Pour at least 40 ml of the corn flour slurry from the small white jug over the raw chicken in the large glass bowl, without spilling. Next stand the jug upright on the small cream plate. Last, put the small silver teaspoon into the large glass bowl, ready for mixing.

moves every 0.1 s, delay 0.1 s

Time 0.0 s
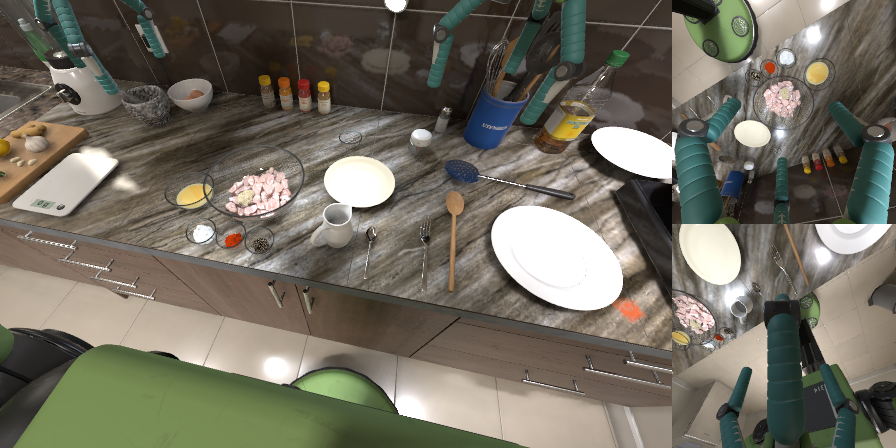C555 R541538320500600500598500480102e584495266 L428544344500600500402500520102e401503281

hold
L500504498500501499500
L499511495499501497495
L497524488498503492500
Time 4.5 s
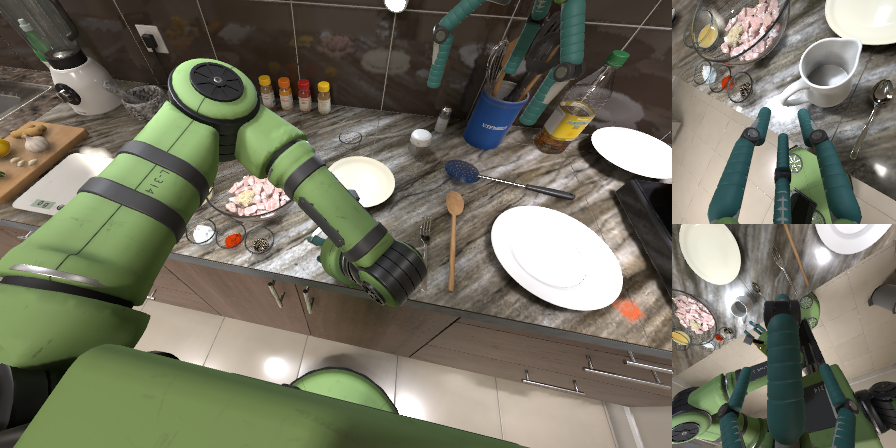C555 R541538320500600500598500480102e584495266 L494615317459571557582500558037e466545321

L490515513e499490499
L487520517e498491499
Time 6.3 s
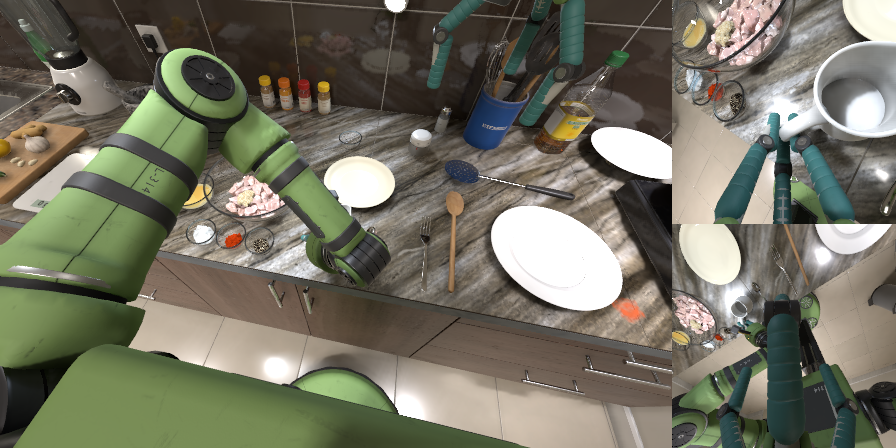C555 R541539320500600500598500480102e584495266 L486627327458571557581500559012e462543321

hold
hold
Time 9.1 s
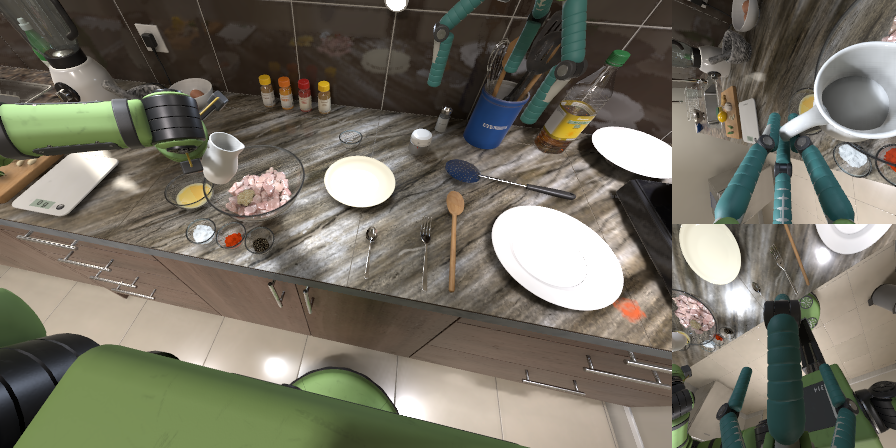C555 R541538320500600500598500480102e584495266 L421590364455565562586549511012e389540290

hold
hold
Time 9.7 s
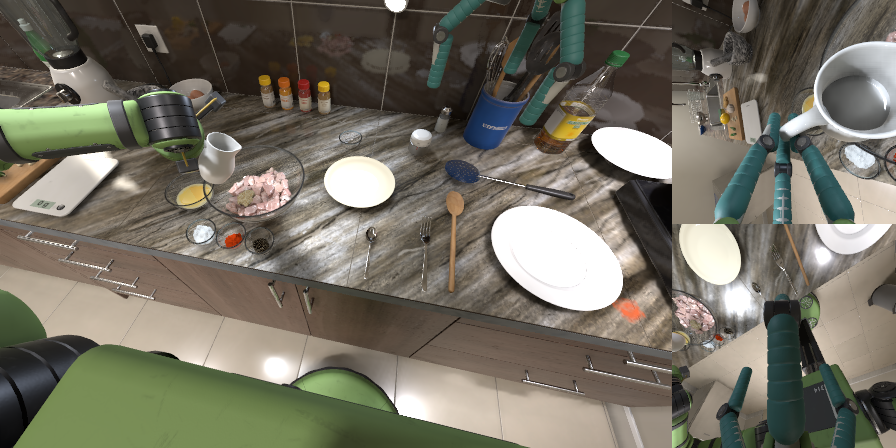C555 R541539320500600500598500480102e584495266 L420591364456565562586550509012e388541290

hold
hold
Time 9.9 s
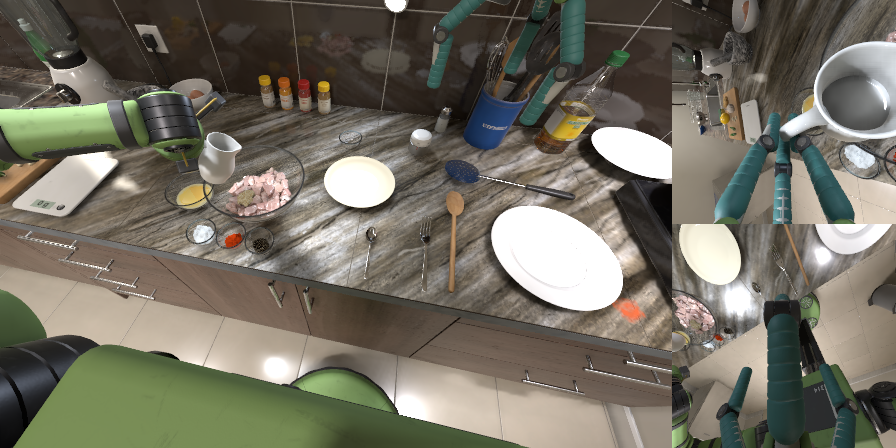C555 R541539320500600500598500480102e584495266 L420591364456565562586550509012e388541290

L501498500500500501500
L501498501500502503500
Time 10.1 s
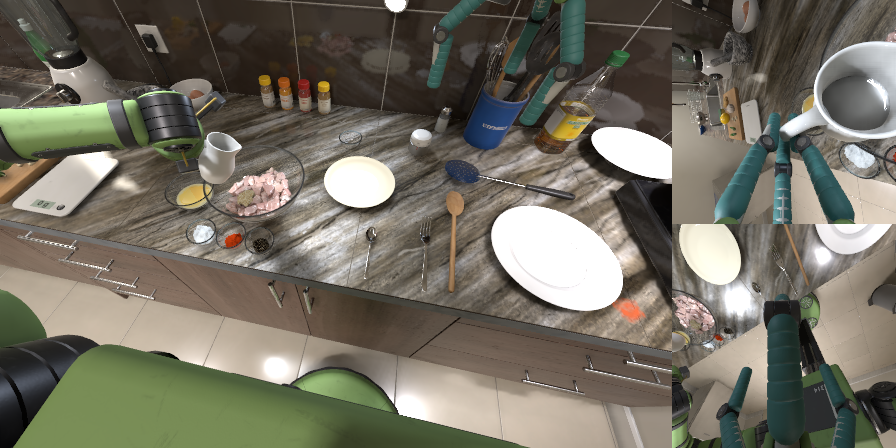C555 R541538320500600500598500480102e584495266 L420590364456565562586550509012e388541290

L500497504499504508500
L499496506498506512500
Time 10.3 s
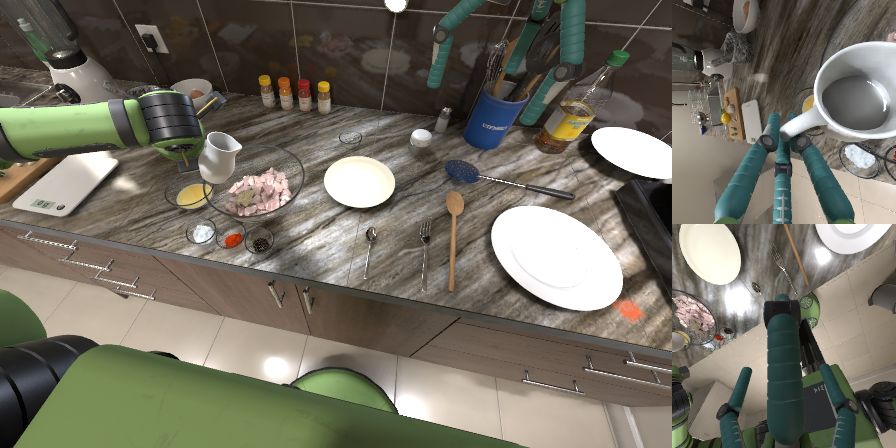C555 R541538320500600500598500480102e584495266 L420590364455564562585552508012e389540291

L499495508497507516500
L500494509497509519500
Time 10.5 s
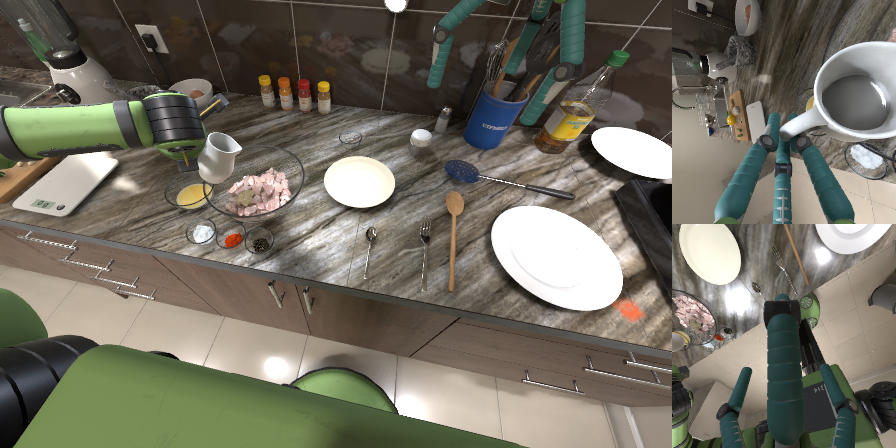C555 R541538320500600500598500480102e584495266 L420590365452562563581558505012e390540292

L501495510497510521500
L503495510498510521500
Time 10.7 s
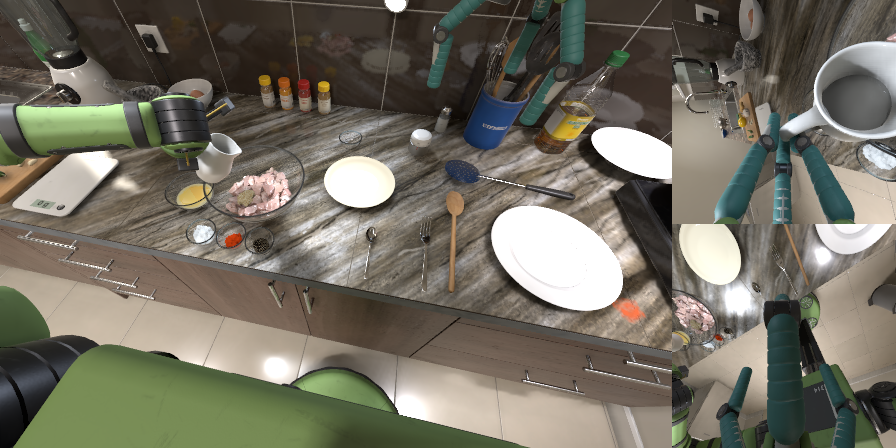C555 R541538320500600500598500480102e584495266 L420589367449557564575567500012e392539294

L504496510499510520500e512503513
L506496509499509519500
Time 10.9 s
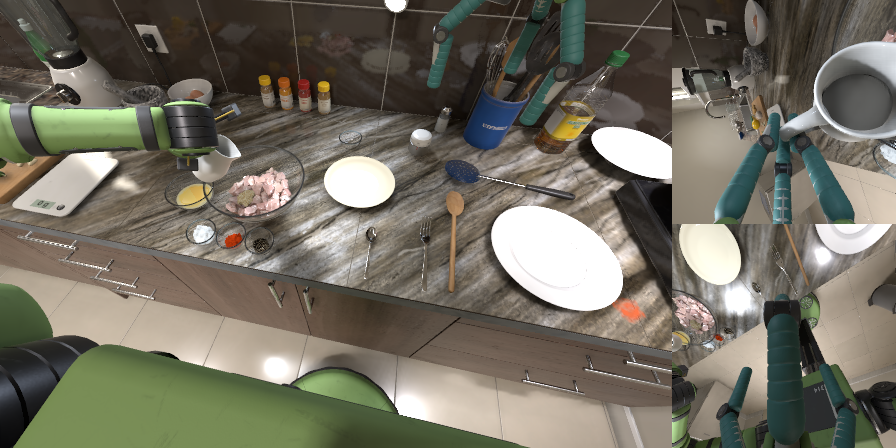C555 R541538320500600500598500480102e584495266 L420588369446552566566575495012e394539297

L507497508499508518500
L508497507500508517500
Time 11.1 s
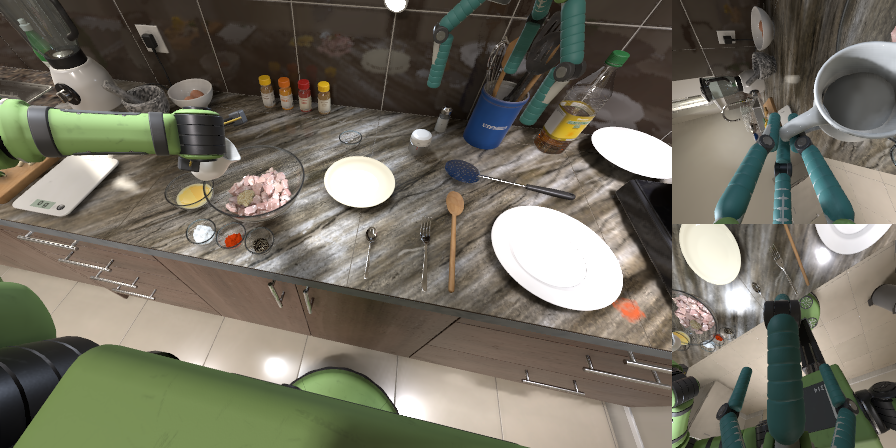C555 R541538320500600500598500480102e584495266 L421588370444546569557582491012e396539299

L509499506500507515500
L510499505501507514500
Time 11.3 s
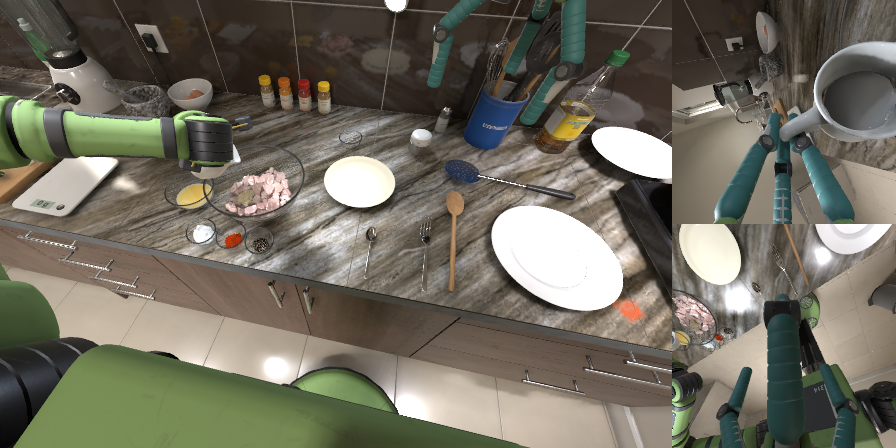C555 R541538320500600500598500480102e584495266 L422588372443541571548587489012e398539300

L511499505501506513500
L511500504501506513500
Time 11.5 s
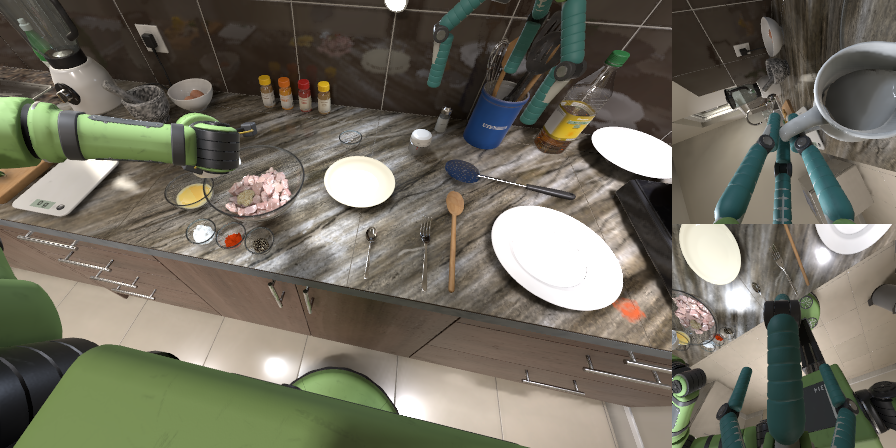C555 R541538320500600500598500480102e584495266 L424587373442536573541590488012e399539302

L511500504501506512500
L511500503501506512500
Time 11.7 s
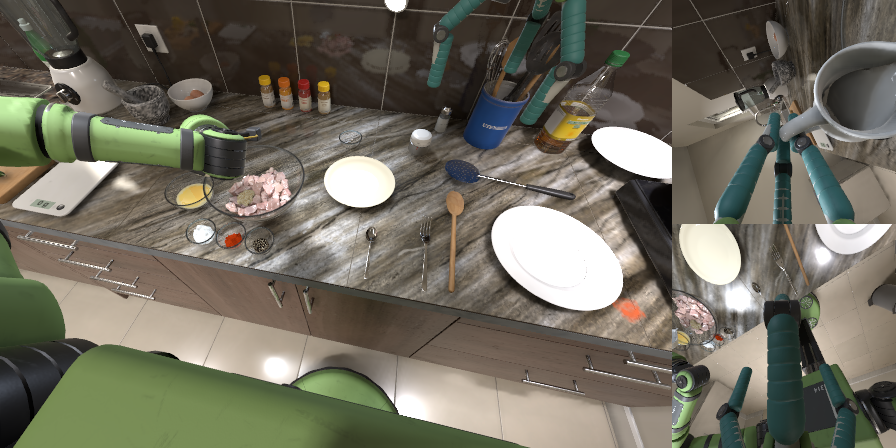C555 R541538320500600500598500480102e584495266 L426588373442531576534593487012e402539304

L512499502501506512500e511505509
L513499502501506512500e511508509
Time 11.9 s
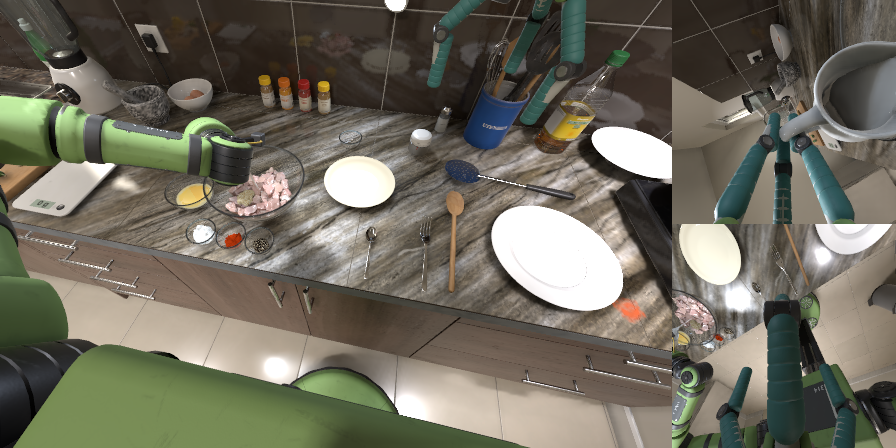C555 R541538320500600500598500480102e584495266 L427588374443527578527595487012e403539306

L513499501502505513500e510509509
L513498501502505512500
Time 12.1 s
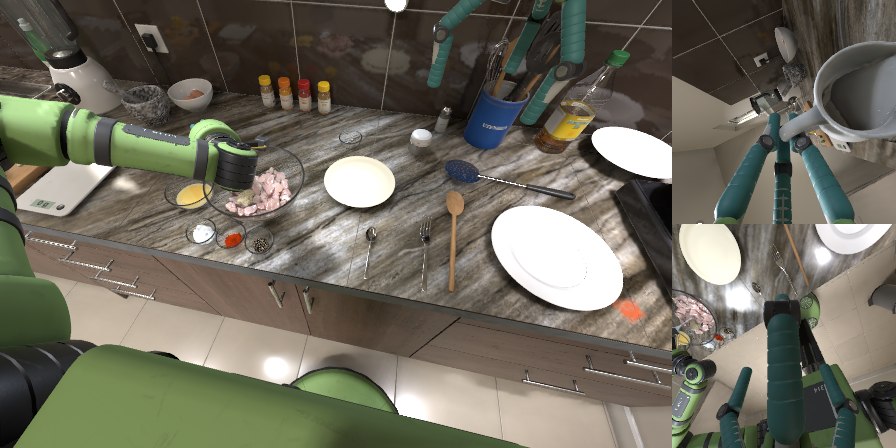C555 R541538320500600500598500480102e584495266 L429588374444523580520597486012e405541307

L513498501503506512500
L513498501503506512500
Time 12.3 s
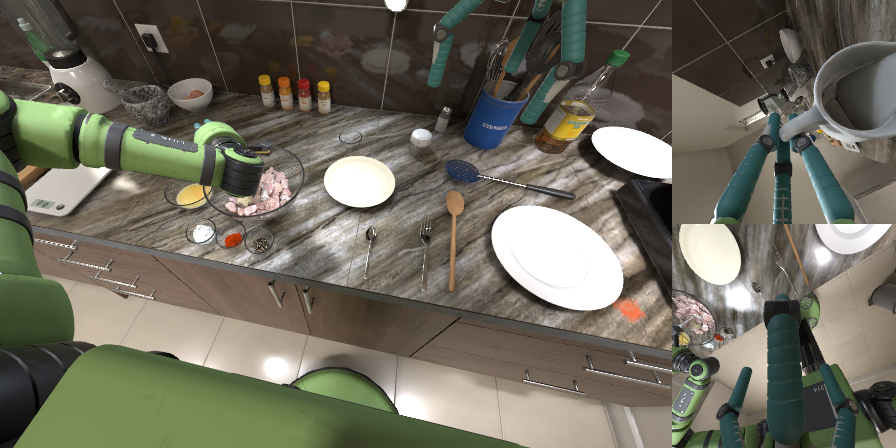C555 R541538320500600500598500480102e584495266 L431587374445518581513598487012e407542308

L514498500503506513500
L514498500503506513500
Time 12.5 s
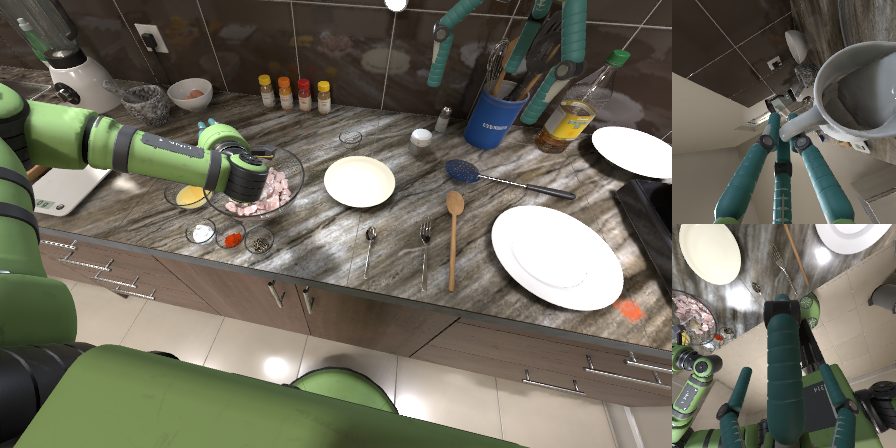C555 R541538320500600500598500480102e584495266 L434587375447513584506599489012e408542310

L515497500503506513500
L515497499503506513500
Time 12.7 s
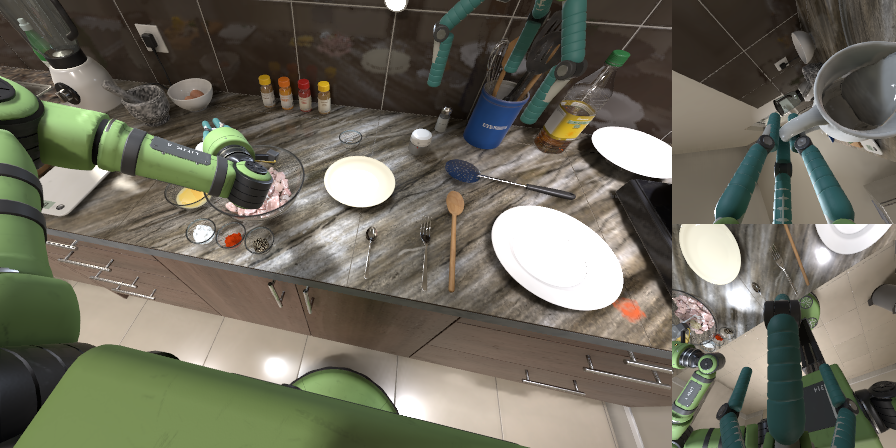C555 R541538320500600500598500480102e584495266 L436587375449507586498600490012e411542311

L514497499503505512500
L513497498503505511500e508506505
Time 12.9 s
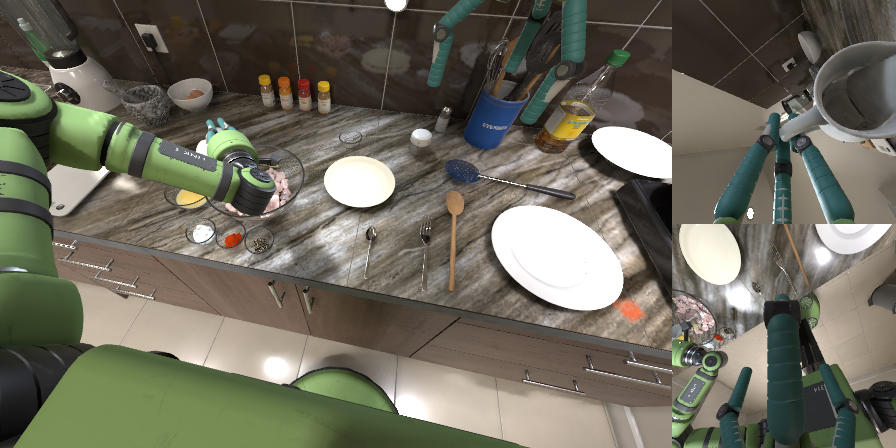C555 R541538320500600500598500480102e584495266 L438587375451502587491599492012e413542312

L510497499502504508500e505508503
L507498499502503506500e500508501
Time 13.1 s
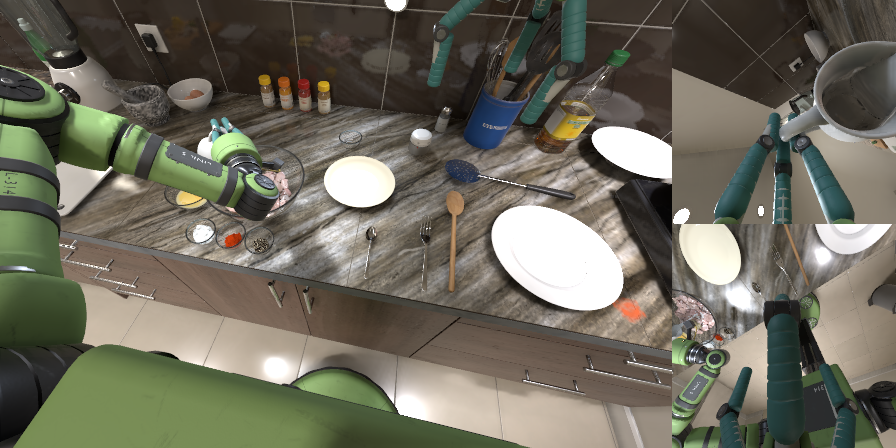C555 R541538320500600500598500480102e584495266 L440586375454498589484599494012e414543313

hold
hold
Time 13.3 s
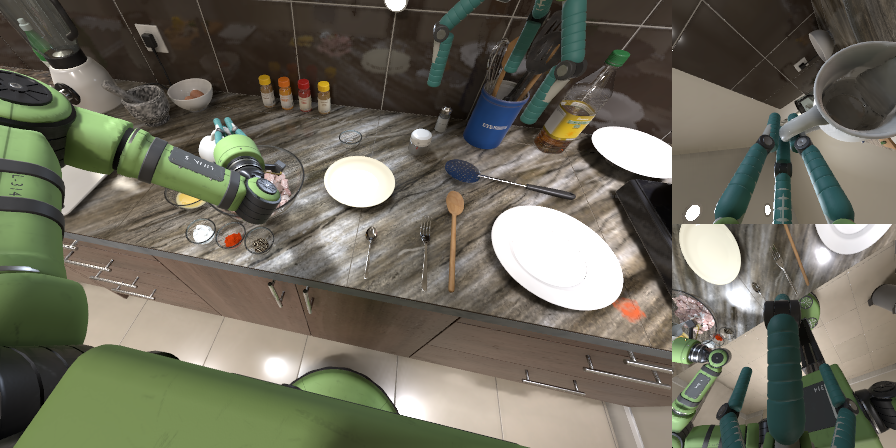C555 R541538320500600500598500480102e584495266 L441586374455496589481598495012e414545313

hold
hold
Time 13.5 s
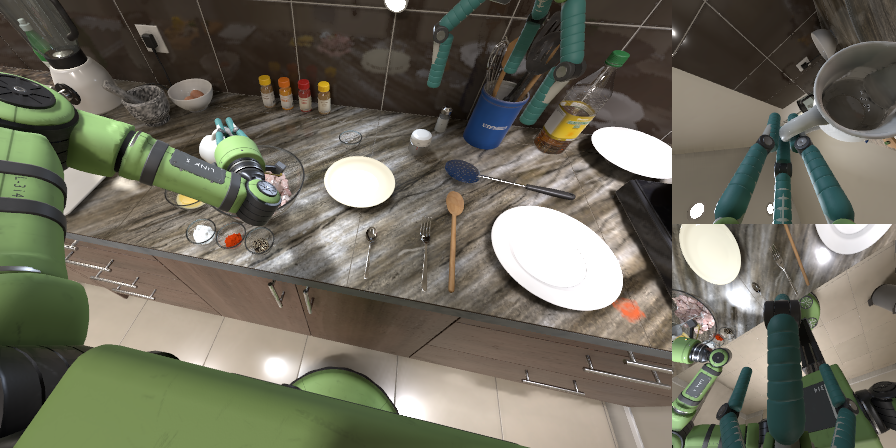C555 R541538320500600500598500480102e584495266 L442586374455495589481598496012e414545313

hold
hold
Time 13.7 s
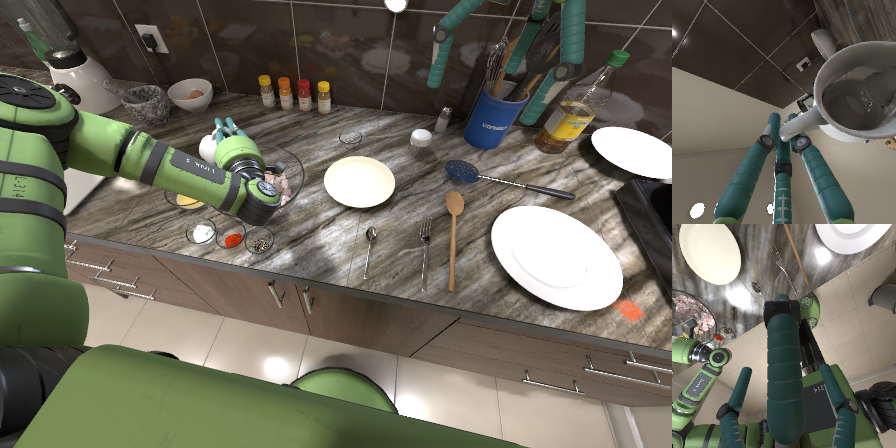C555 R541538320500600500598500480102e584495266 L442586374455495589481598496012e414545313

hold
hold
